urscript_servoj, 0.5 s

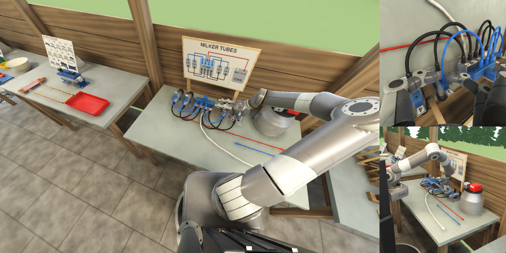R joints 66 55 55 106 -29 41 -83, 613 -99 137, 25 46 -85, 43 74 52, 19, tips 0 -23 158, 30 123 158, 0 20 160, -30 123 158. Torso joints 825. Base. Head 2 56. Camera 11 161 862, 56 2 -83, 3 -100 0
servoj([1.1546, 0.9595, 0.9614, 1.8424, -0.5147, 0.7238, -1.4434])
rq_move(222)
set_thumb([0.000, -0.023, 0.158])
set_index([0.030, 0.123, 0.158])
set_middle([0.000, 0.020, 0.160])
set_ring([-0.030, 0.123, 0.158])
set_torso([0.825])
set_base([0.000, 0.000, 0.0000])
set_head([0.0349, 0.9780])

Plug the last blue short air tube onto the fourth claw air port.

servoj([1.2316, 0.6249, 0.8450, 2.0285, -0.5559, 0.8102, -1.1054])
rq_move(220)
set_index([0.030, 0.125, 0.157])
set_ring([-0.030, 0.124, 0.157])
set_torso([0.826])
set_base([0.000, 0.000, -0.0002])
set_head([0.0347, 0.9765])
